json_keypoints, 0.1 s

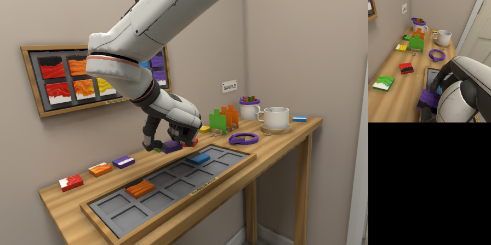R 568 124 70, 40 1 -91, 3 -100 0, 26, tips 23 33 156, 24 97 156, 9 64 89, -14 60 80, -31 59 72. Base. Camera 44 326 280, 87 -42 -26, -45 -89 -10
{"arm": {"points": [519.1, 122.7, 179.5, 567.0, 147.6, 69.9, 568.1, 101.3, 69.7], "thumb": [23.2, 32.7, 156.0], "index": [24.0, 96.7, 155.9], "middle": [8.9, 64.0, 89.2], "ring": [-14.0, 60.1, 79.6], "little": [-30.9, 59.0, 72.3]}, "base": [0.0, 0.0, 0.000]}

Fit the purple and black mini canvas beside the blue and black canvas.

{"arm": {"points": [519.4, 116.3, 177.9, 569.1, 124.5, 67.8, 564.7, 93.7, 68.0], "thumb": [23.3, 38.1, 154.3], "index": [24.7, 91.4, 154.2], "middle": [9.0, 63.4, 89.5], "ring": [-14.2, 60.4, 79.2], "little": [-30.1, 58.8, 72.9]}}
